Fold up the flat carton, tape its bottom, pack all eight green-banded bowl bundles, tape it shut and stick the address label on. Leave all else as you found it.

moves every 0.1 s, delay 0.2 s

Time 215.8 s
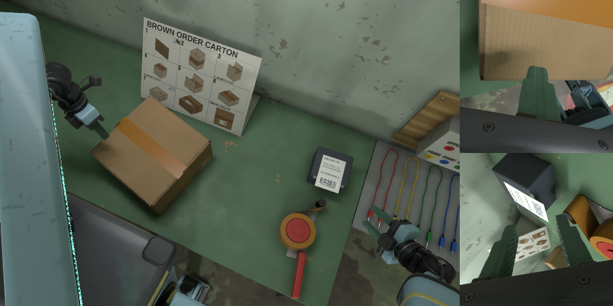C566 R601728303468555578476574438044e570657217 L408712356526594478572466440000e319651348

R471513529500498500500
R472513529500498500500
R474513528500498500500
R476514526500498500500
R481514523
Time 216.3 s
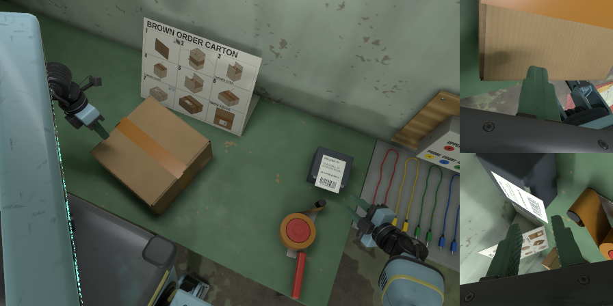C566 R588734317465555576478574437034e571659224 L408712356526594478572466440000e319651348

R486514521
R490513519
R492511517
R495507510
hold
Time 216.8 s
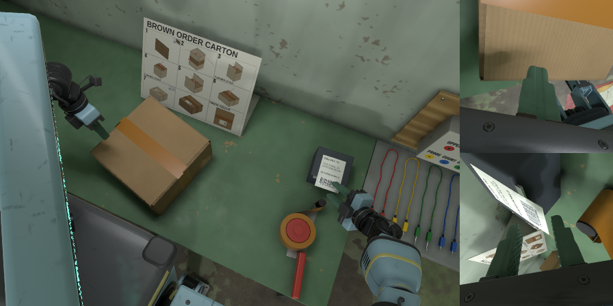C566 R580741328465555576479574437034e570664234 L408712356526594478572466440000e319651348

hold
hold
hold
R500498501500500500466
R500496503
R500496503
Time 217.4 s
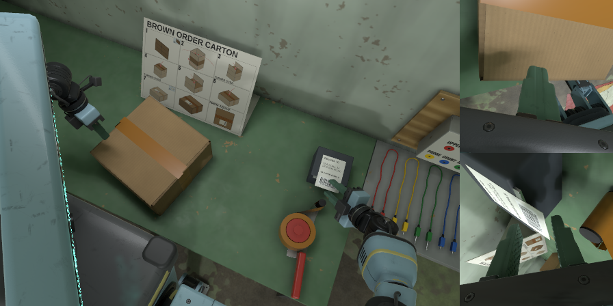C566 R580742329465555576479575437034e570664234 L408712356526594478572466440000e319651348

R502493508
hold
hold
R499508502
R499505502
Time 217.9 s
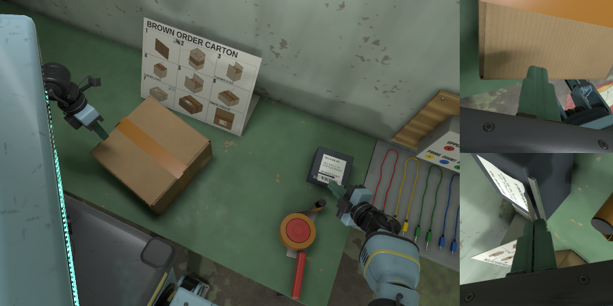C566 R580738330465553577479576438000e571663234 L407712356527594478572466440000e320651348

R499495501e501491501
R498481500
R496460495
R492449487499499500500
R478448487500495500500e497483463
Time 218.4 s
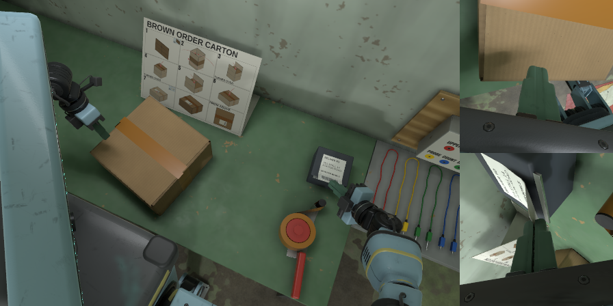C566 R580732330465554576479575437000e571657230 L408712356526594478572466440000e319651348

R462457492500491500500e496493470
R448471499500488500500
R439481504501485500500
R435487506501484501500
R434487506501484501500
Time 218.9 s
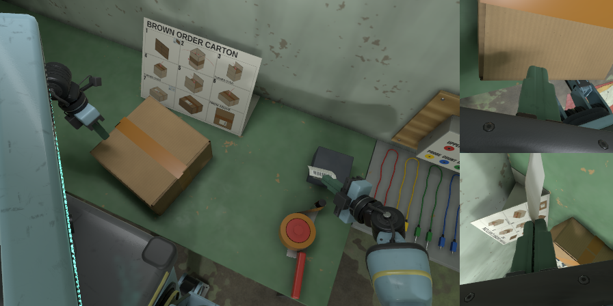C566 R561711326455554571488575435000e570652218 L408712356527594478572466440000e320651348

R435487505501484501500
R434488505501484501500e503492524
R435489505501485501500
R436490506501485500500
R436492505501484500500
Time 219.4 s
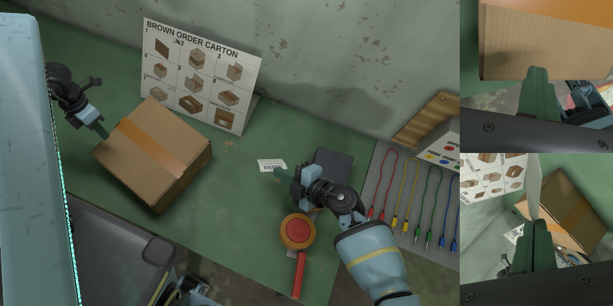C566 R526704329436552556506576435000e571649229 L408712356526594478572466440000e320651348

R435496505501484501500
R435499505501485501500
R435501505502485501500
R436503505502485501500e486501554
R436504505502485501500e481503556
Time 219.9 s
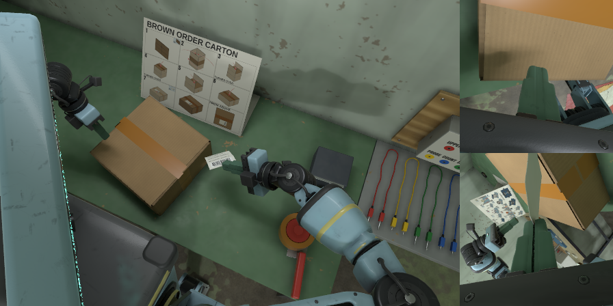C566 R491702332422551536524577441000e569647253 L408712356526594478572466440000e320651348

R436505506502485501500e476506556
R436506505502485502500e471510555 L501501499
R437506505502485502500e467511553 L504508496
R439506505502485501500e463513550 L508515492
R445511505501487500500e461516543 L511518491500499500500
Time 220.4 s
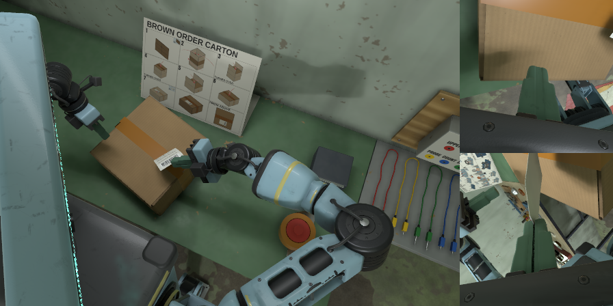C566 R456704335414549514538580453000e554651283 L408712356527594478572466440000e320651349

R453517504501489500500e463519535 L512518490
R471524502500493500500 L512518490
R489530500499497499500 L512518489
R500531499 L513517490
R502530498499500499500 L511518491
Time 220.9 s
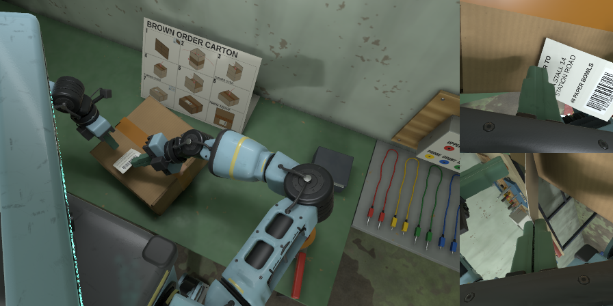C566 R432714337413549497546580462000e539660298 L414722351526594478573466441000e326655353

R501519499 L507515495
L502512498
L500509500
L499508500
hold
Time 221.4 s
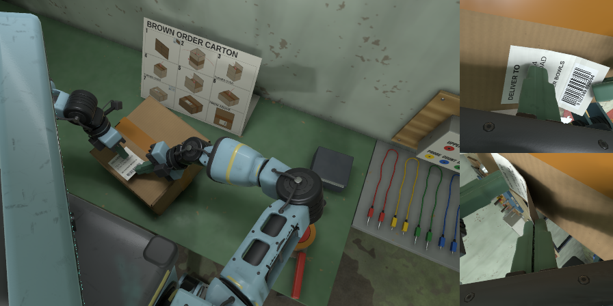C566 R432724337414550496547579461000e537666298 L418730348527594478573466441000e329658355

hold
R500500500500500500516
hold
hold
hold
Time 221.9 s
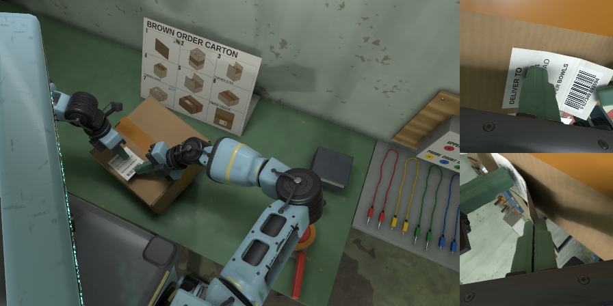C566 R432724337413550496547579461010e537666298 L418731348527594478573466441000e329659355

R503500500
R514499495
R526499489
R529507484
R523515483
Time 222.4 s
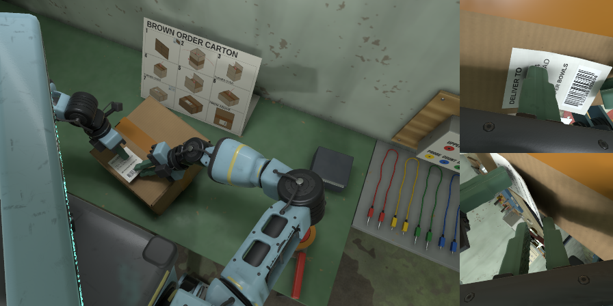C566 R436723335414550496547579461016e542665295 L418731348527594478573465441000e329659355

R512513489500500500500
hold
R501502499
hold
R501502499
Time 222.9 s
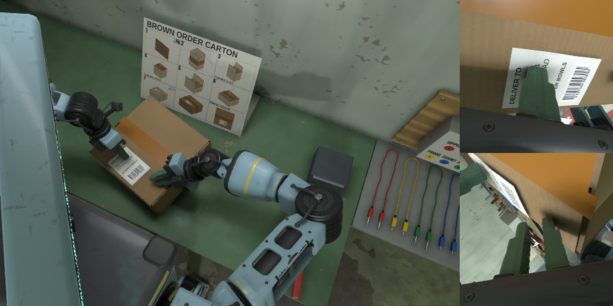C566 R444727330413550497547579462016e547668289 L418731348527594478573465441000e329659355

R501504499 L501503497
R501505499 L503503493
R501505499 L511503488
L521503484
L527503483e527502514
L529503481
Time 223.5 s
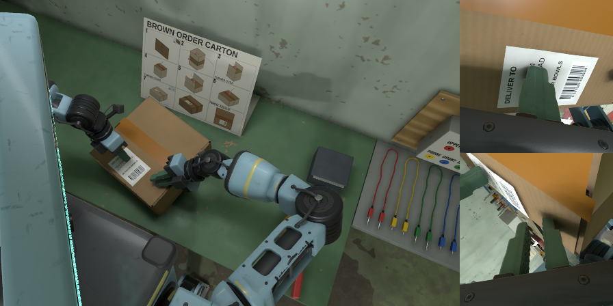C566 R445728329413550496547579461016e547668289 L421731345526594479573467441000e333659357

L526504482
L523503483
L516503486
L510503488
L501503488
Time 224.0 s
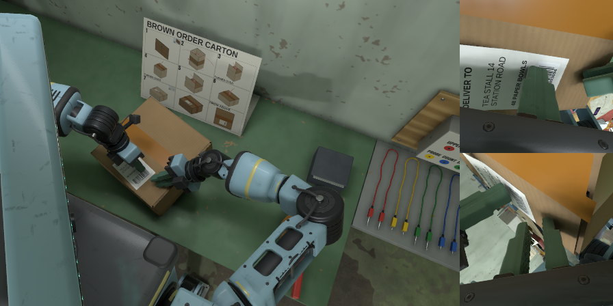C566 R445728329413550496547579461016e547668289 L433731337526594479573467440000e345660363

L493503488
L483503495
L474504506
L469504518
L466504525e468492485
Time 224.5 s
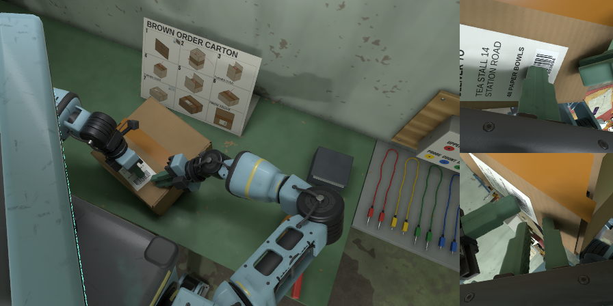C566 R445728329413550496547579461015e547668289 L429731334528594479572465440000e340661361

L468504527
L470504527
L476504524
R501503500 L482502519
R501496500 L489495513
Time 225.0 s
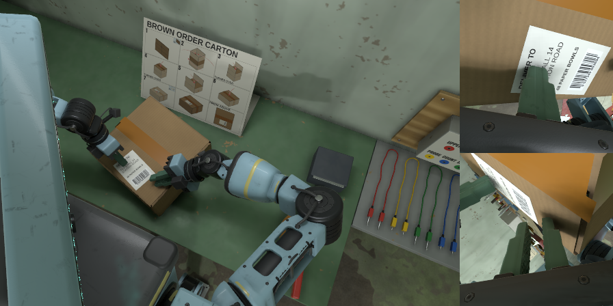C566 R444728329413549497547580462015e547669289 L415731344528593477572464441000e326658353

R501489500 L495487507
R501489500 L500487501
R500495500 L500495500
hold
hold
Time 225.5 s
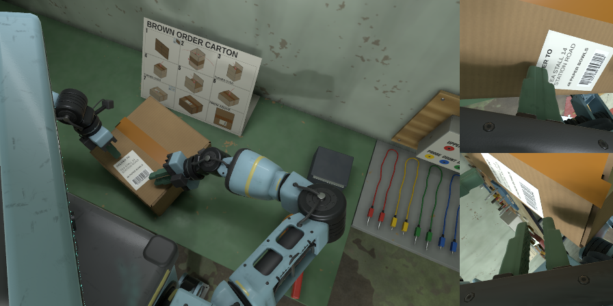C566 R445724329414550497547579461016e548665289 L413727347527594478573466441000e324656352

hold
hold
R499500499
hold
hold
hold
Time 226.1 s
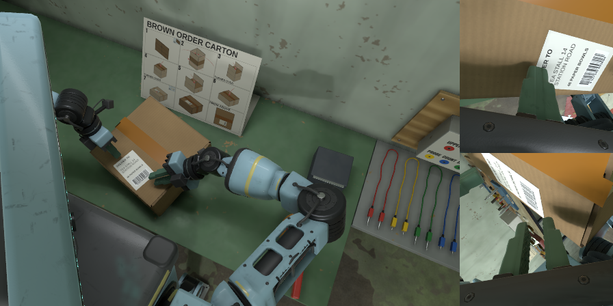C566 R444724329414550496547579461016e548665289 L413727348527594478573466441000e324656352

L514500489
R500502499 L527500478
R500507499 L534500473500501500500e534502520
R500511500 L533501474e537501519
R500511500 L530506476
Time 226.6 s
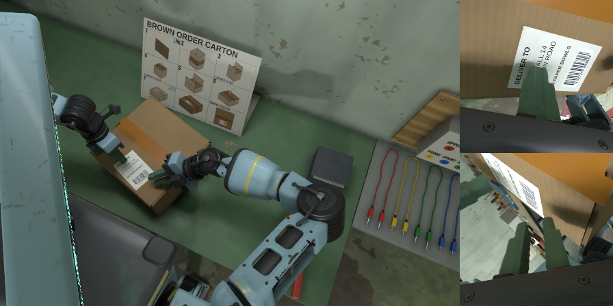C566 R444725329414550496547579461016e547666289 L422727340526594478573466440000e333657357

R500508500 L525512479
R500506500 L515512488
L505509496
L499505502
L497504503
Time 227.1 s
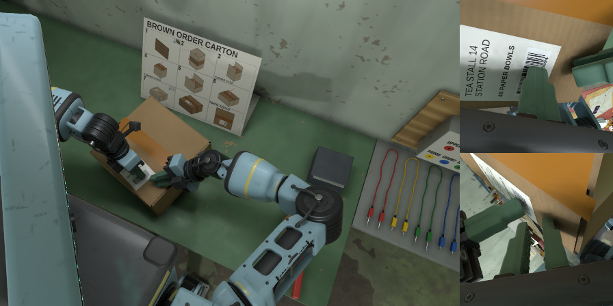C566 R444728329413550496547579461016e547668289 L433731332526594478572466440000e346661363

L493504507
L488504510500500501500
L484504514
L484505514
L489505510
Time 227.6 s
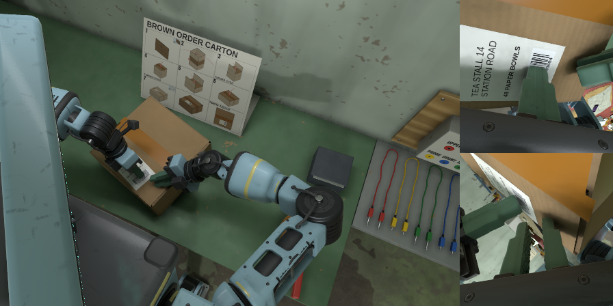C566 R444728329413549497547580462015e547669289 L430731334527593477572464440000e342660361

hold
hold
hold
L487503513
L479503521
L475504525
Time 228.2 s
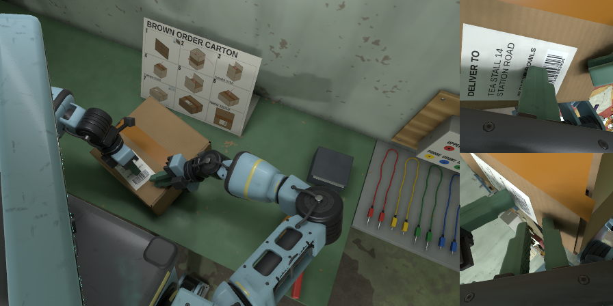C566 R444728329413549497547580462015e547669289 L428731335528593477572464440000e338660360

L476504525
L480504522e484494491
R500503500 L484502518
R500496500 L489495512
R501489500 L494488505
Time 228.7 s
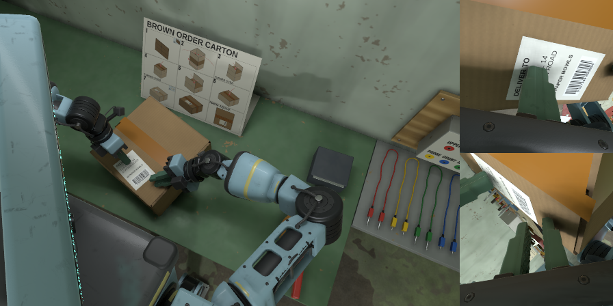C566 R444728329413549497547580462015e547668289 L418731345527594477572465440000e329658355

R501489500 L499488501
L500495500
R500500499
hold
R501498500500500500540 L499498501500500500540
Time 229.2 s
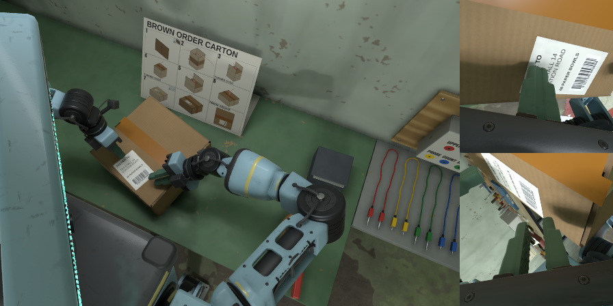C566 R444724329414550496547579461016e547665289 L416727347526594478572466440000e327656354

R510489496500500500540 L493487505500500500540
R521478492500500500536 L487476510500500500540
R526473490 L485470512500500500539
R526474489 L485471512
R525474490 L485470514
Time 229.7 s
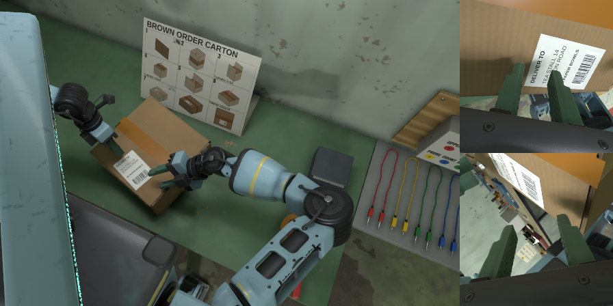C566 R450718327414550497547579461060e554659283 L412720350526594478572466440042e322653350

R525474490 L484470514
R525473489 L484470513
R524475490 L486473512
R515485494 L491483507
R505495498
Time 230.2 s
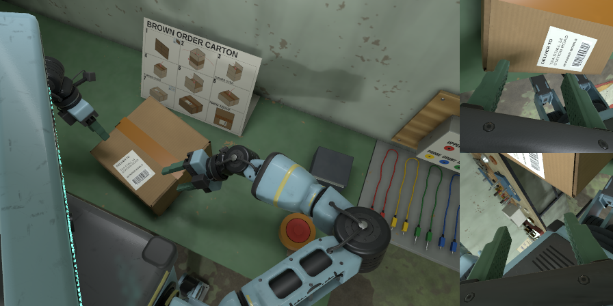C566 R464703321413550497547579461061e563651269 L404704357527594478572466440059e316649345

hold
hold
R500501500500500499500
hold
hold
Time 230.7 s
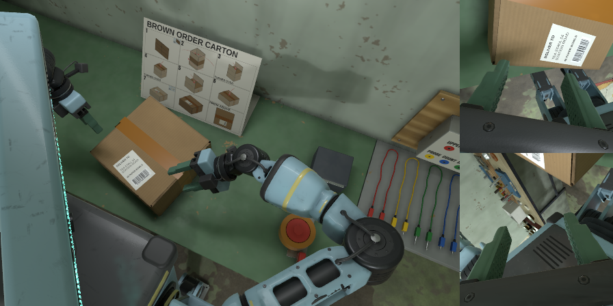C566 R466700320413550497547579461061e563650268 L402701359526594478572466440059e316648345

L500500500
hold
hold
hold
hold
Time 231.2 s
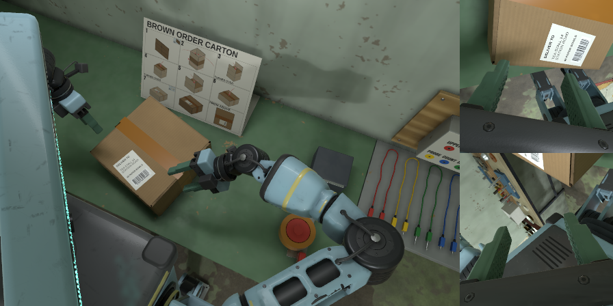C566 R466701320414551497548579461061e563650268 L403701358526594478572466440059e316648345

hold
hold
hold
hold
hold
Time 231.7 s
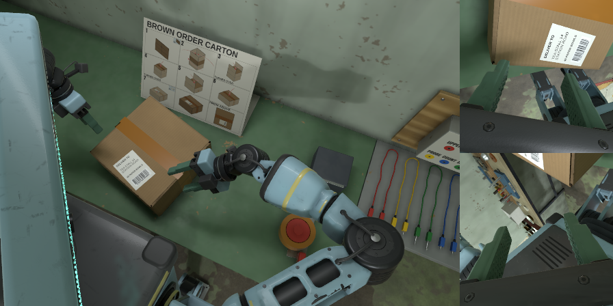C566 R466701320414551497548579461061e563650268 L403701358526594478572466440059e316648345

done
